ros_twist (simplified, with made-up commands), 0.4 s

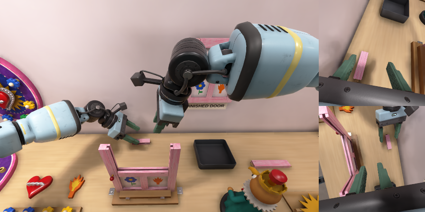R 478 3 1063, 17 28 -94, 98 2 18, 25. L 608 99 868, 5 -71 -70, -100 -8 1, 70. Base. Camera 187 0 1355, 79 -1 -61, -1 -100 0

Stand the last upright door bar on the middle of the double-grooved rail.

right_twist: {linear: {x: 0.105, y: -0.240, z: 0.001}, angular: {x: 0.17, y: -0.61, z: 0.21}}
right_gripper: {position: 0.025}
left_twist: {linear: {x: 0.010, y: -0.003, z: -0.039}, angular: {x: 0.00, y: 0.02, z: -0.03}}
left_gripper: {position: 0.070}
cmd_vel: {linear: {x: 0.000, y: 0.000}, angular: {z: 0.000}}
